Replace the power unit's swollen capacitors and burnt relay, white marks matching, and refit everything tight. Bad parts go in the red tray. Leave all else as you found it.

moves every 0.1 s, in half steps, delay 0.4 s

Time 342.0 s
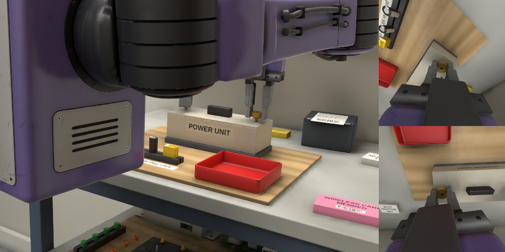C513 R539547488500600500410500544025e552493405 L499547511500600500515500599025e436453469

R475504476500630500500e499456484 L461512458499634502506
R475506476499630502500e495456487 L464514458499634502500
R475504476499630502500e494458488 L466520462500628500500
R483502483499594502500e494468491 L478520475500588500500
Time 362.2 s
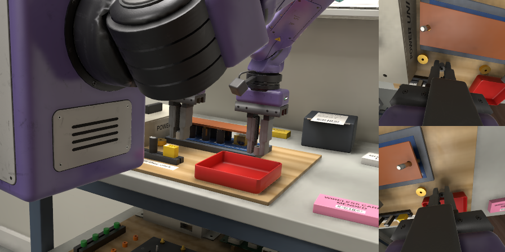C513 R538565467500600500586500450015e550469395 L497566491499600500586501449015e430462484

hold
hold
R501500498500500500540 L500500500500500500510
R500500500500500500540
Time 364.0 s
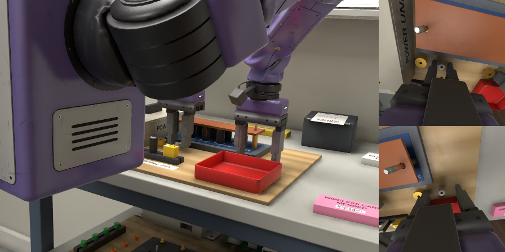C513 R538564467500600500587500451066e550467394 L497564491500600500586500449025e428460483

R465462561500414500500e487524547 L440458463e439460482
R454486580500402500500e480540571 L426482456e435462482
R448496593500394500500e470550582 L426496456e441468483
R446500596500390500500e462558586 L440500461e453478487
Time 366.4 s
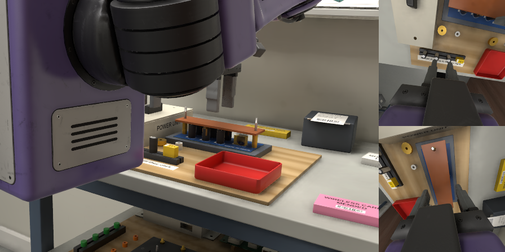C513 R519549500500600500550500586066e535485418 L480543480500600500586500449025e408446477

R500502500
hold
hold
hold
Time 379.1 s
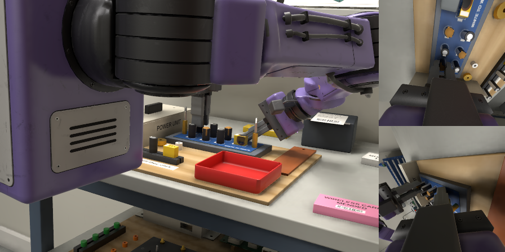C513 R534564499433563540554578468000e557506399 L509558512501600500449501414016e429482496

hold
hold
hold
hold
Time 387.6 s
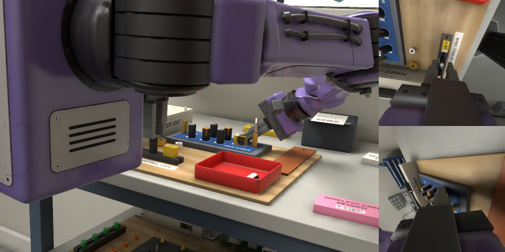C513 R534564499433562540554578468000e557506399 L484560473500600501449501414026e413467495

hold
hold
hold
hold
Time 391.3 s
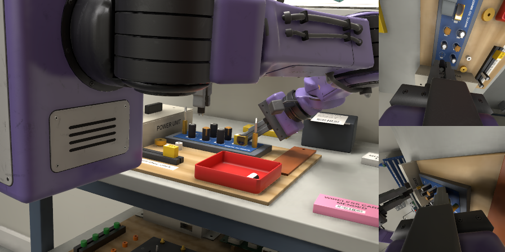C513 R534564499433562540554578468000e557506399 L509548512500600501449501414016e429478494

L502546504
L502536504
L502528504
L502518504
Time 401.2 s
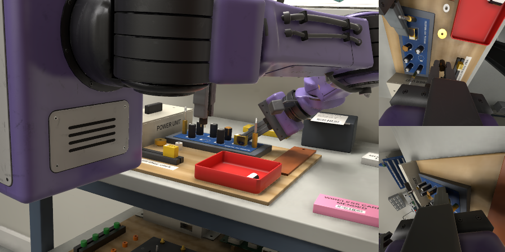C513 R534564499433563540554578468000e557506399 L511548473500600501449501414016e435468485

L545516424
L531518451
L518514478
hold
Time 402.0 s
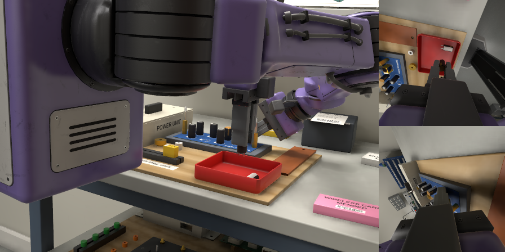C513 R534564499433562540554578468000e557506399 L527552443500600501449501414016e452471470

L502514504
L502526504
L503544502
L503552502
L503550502
L502540504
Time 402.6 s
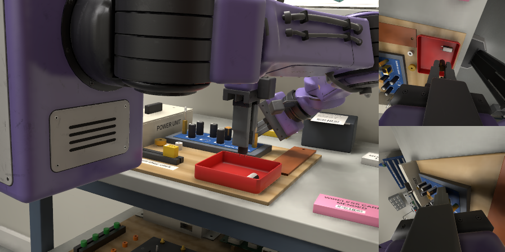C513 R534564499433562540554578468000e557506399 L527552443500600501449501414016e452471470

L502524504
hold
hold
hold
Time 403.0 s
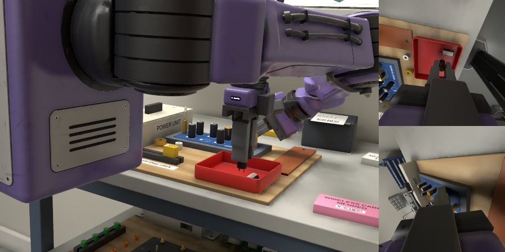C513 R534564499433562540554578468000e557506399 L527561443500600501449501414016e454475470

L502502504500500500510
hold
hold
hold
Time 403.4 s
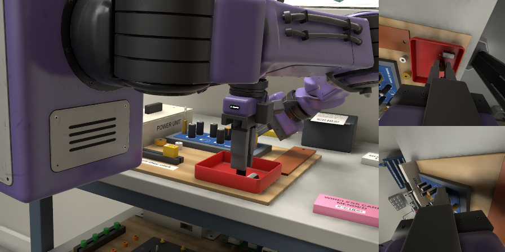C513 R534564499433562540554578468000e557506399 L527562443500600501449501414016e454475470

hold
L502490504
L502476504e494494505
L501460506
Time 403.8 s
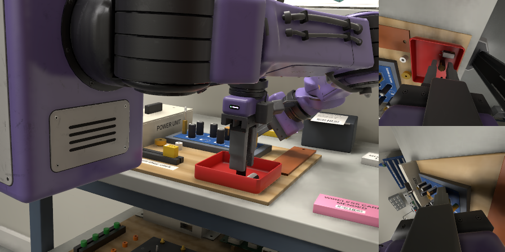C513 R534564499433562540554578468000e557506399 L527562443500600501449501414026e454475470

L493456510
L478468521
L457484534
L433496551
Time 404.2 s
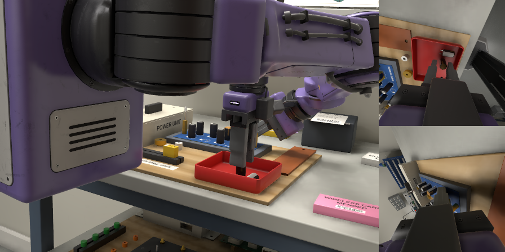C513 R534564499433562540554578468000e557506399 L527560443500600501449501414026e454474470

L412500563e423472558
L399502571e409474564
L395504574e403480562
L394504575
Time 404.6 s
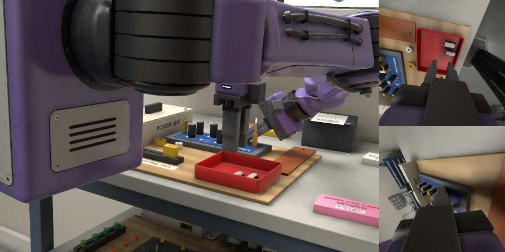C513 R534564499433562540554578468000e557506399 L522554446501600501449501414026e450470473

L396504576
L394502575e390492543
L397502575e388498539
L403504569e393504531
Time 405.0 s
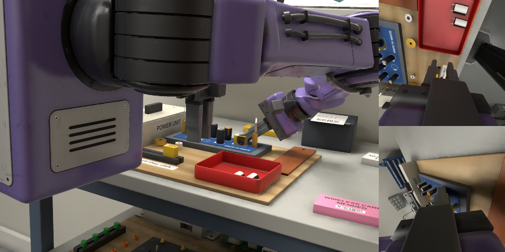C513 R534564499433562540554578468000e557506399 L505554458501600501449501414026e435465483

L416504561e406506523
L435506548
L456506535
L478506521
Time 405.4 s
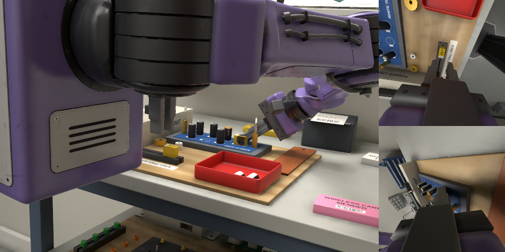C513 R534564499433562540554578468000e557506399 L486554471501600501449501414026e416463492

hold
hold
hold
hold
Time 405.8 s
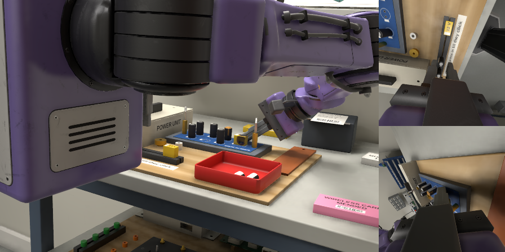C513 R534564499433563540554578468000e557506399 L474555478501600501449501414026e400465495

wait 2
L504510505
L504520505
L502532504
L502538504
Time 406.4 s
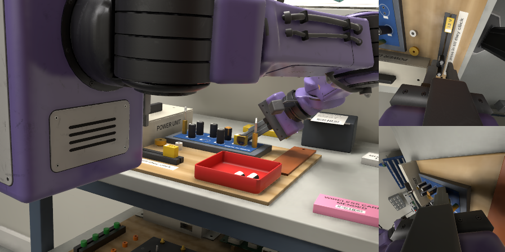C513 R534564499433562540554578468000e557506399 L474555479500600501449501414026e400464495

L502538504
L502532504
hold
L503510502
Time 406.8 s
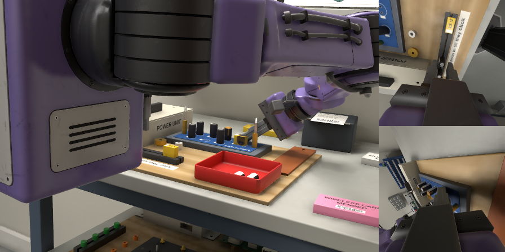C513 R534564499433562540554578468000e557506399 L474558479500600501449501414026e401465496

hold
hold
hold
hold
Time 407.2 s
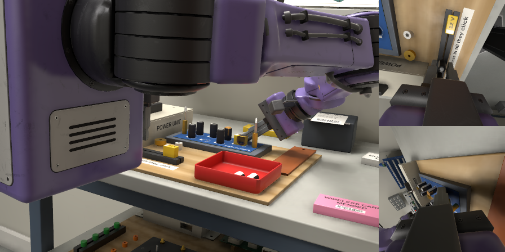C513 R534564499433562540554578468000e557506399 L474563479500600501449501414026e403467497

hold
L502502504499500502474
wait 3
L502496504
L502482504
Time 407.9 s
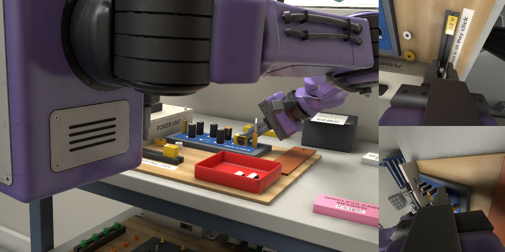C513 R534564499433562540554578468000e557506399 L474563479500600501449501414017e404467497

L504460505e482490495
L507438505
L518430513
L538436526
L565456543
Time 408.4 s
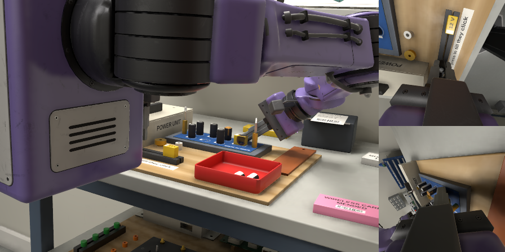C513 R534564499433562540554578468000e557506399 L474561479500600501449501414016e402466496

L588478559e565512501
L607496567500502500500
L616504568
L616508564
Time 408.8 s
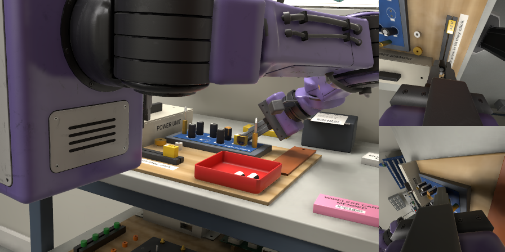C513 R534564499433563540554578468000e557506399 L478549481500600501449500414016e403463494

L609508556
L590508546e576540489
L569508533
L545508524
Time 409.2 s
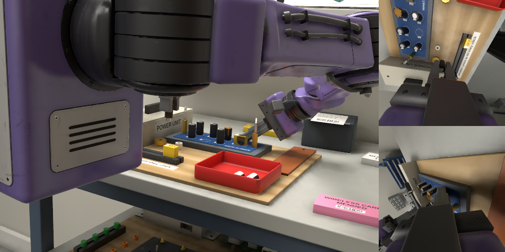C513 R534564499433563540554578468000e557506399 L496547491499600500448500414016e419467493

hold
hold
hold
hold
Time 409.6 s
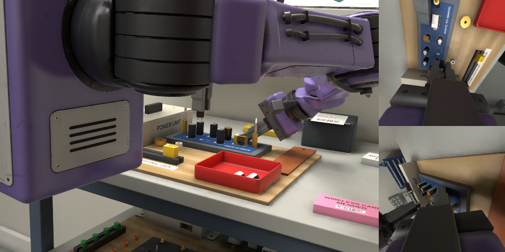C513 R534564499433562540554578468000e557506399 L510547498499600500448500414016e429473492

hold
hold
hold
hold
hold
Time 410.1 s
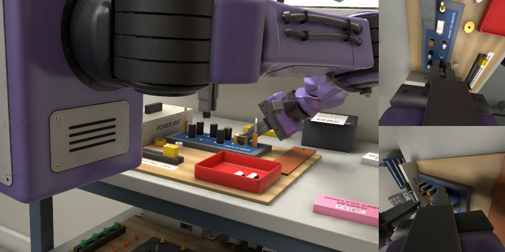C513 R534564499433562540554578468000e557506399 L512548499500600501448501414016e431474491

L503514502
L503528502
L503544502
L505552503
L505552503
L505546503
L502536504
L502528504
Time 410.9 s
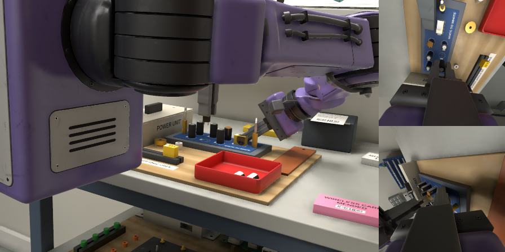C513 R534564499433562540554578468000e557506399 L512551499500600501448501414016e432475491

hold
hold
L502510504
hold
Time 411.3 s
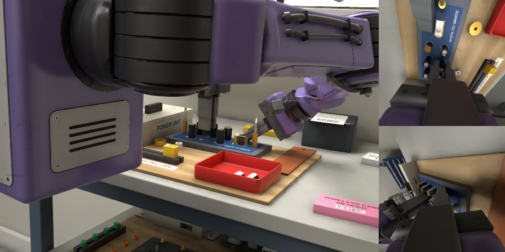C513 R534564499433562540554578468000e557506399 L512559499500600501448501414016e434478492

hold
L502516504
L502522504
L502526504
L502528504
R500530500 L502528504
hold
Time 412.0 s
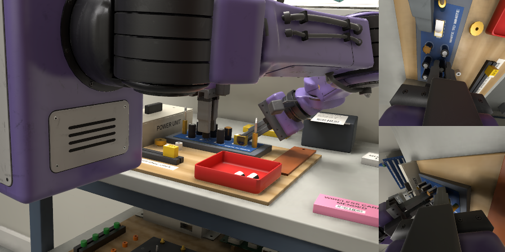C513 R534564499433563540554578468000e557506399 L512560499500600501448501414016e434479492

hold
L502514504
L502510504e497508505
L502504504
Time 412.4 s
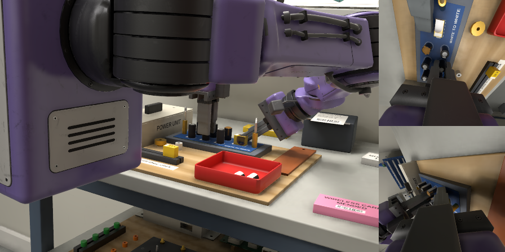C513 R534564499433563540554578468000e557506399 L512562499500600501449501414016e434479492

L502500504
L502498504
hold
hold
L502504504
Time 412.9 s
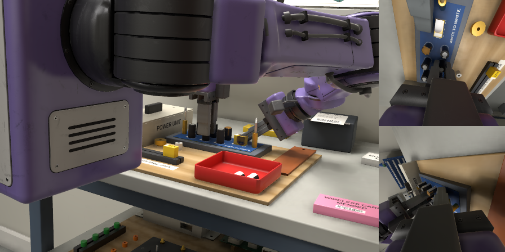C513 R534564499433562540554578468000e557506399 L512562499500600501449501414016e434480492

L502504504500500500500
hold
hold
R500528500 L502504504499500502510
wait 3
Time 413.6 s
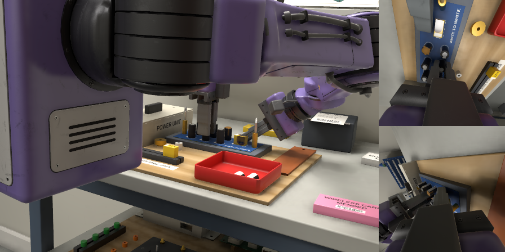C513 R534564499433562540554578468000e557506399 L512562499500600501448501414016e433480492

L502496504
L502480504
L507464505
L513458506
L528462509498500499500
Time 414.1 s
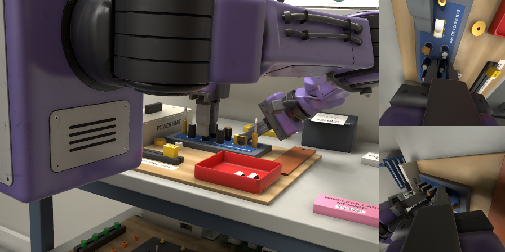C513 R534564499433562540554578468000e557506399 L512562499500600501448501414026e434480492

L549478517
L566492521
L564502520499498502500
L550504515
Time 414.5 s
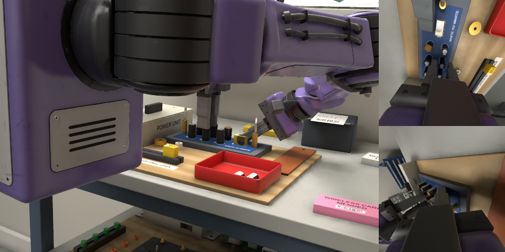C513 R534564499433562540554578468000e557506399 L513556499500600501449501414026e433477491

L529504511
hold
hold
hold
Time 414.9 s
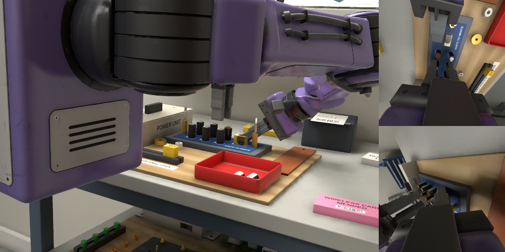C513 R534564499433562540554578468000e557506399 L523553502500600500449500414026e444482486

hold
hold
hold
L502512504
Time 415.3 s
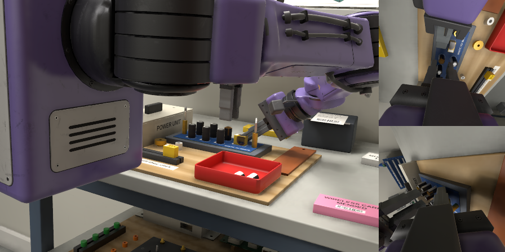C513 R534564499433562540554578468000e557506399 L525553502500600500449500414026e445483485

L502522504500500500500
L501536506
L501544506
L502542504e501522506
L504534505e499520504
L504522505
hold
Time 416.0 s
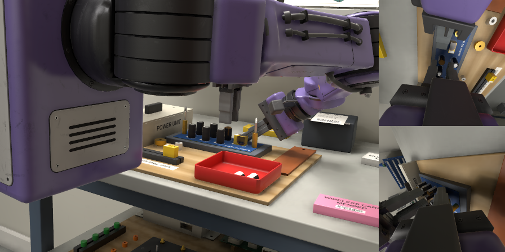C513 R534564499433562540554578468000e557506399 L525556502500600501449500414026e445485485

hold
hold
L503504502500500500474
hold
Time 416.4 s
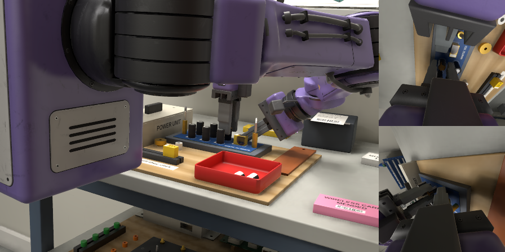C513 R534564499433562540554578468000e557506399 L525561503500600501449500414026e445488486

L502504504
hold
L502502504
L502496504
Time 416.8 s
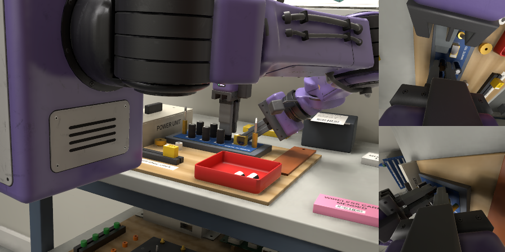C513 R534564499433562540554578468000e557506399 L525561502500600501449501414016e445488486

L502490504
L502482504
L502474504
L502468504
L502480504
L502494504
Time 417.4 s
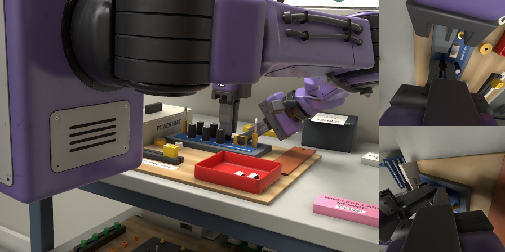C513 R534564499433562540554578468000e557506398 L525561502500600501449501414016e445487486

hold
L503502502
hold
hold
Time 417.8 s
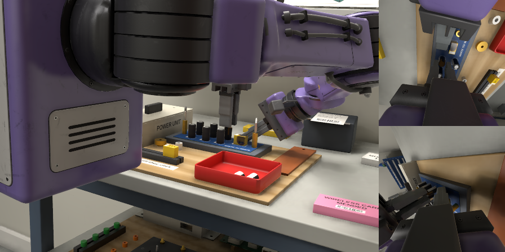C513 R534564499433562540554578468000e557506399 L525556502500600501449501414010e445485486

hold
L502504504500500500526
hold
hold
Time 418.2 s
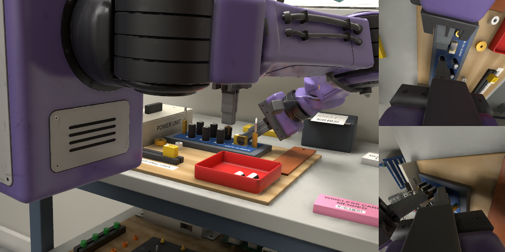C513 R534564499433562540554578468000e557506399 L525556502500600501449501414000e445485486

hold
hold
L505512503
L505520503
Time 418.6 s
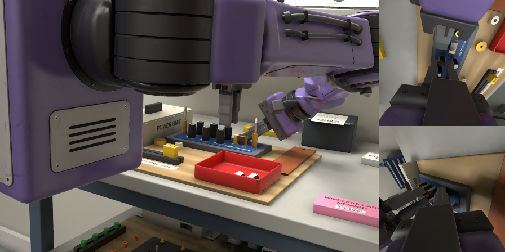C513 R534564499433562540554578468000e557506399 L525556502500600501449501414026e445485486

L506530502
L503534502
L503534502
L502530504
hold
L502510504
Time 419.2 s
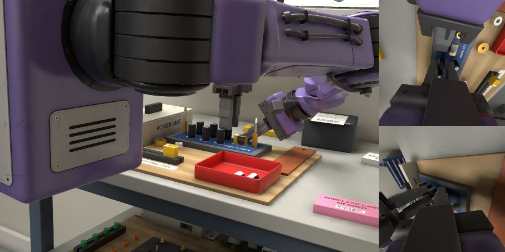C513 R534564499433562540554578468000e557506399 L525560502500600501449501414026e446486486

hold
hold
L502504504499500502474
hold
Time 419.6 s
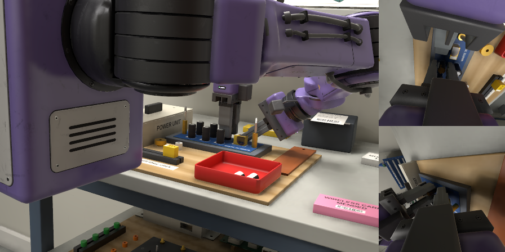C513 R534564499433562540554578468000e557506399 L525563502500600501449501414026e446488486

hold
L502504504500500500500
hold
L502500504
L502492504
